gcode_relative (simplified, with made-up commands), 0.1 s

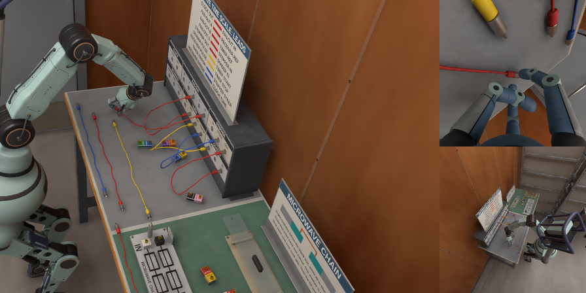R 380 221 26, -26 51 -82, -36 74 57, 31, tips 0 28 102, 18 10 147, -19 10 147. Base. Camera -18 -1400 1418, 36 64 -68, 92 -36 16

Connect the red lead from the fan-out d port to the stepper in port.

G91 G1 X0.0 Y-0.2 Z-4.6 A0.0 B0.0 C-0.7 S30.6
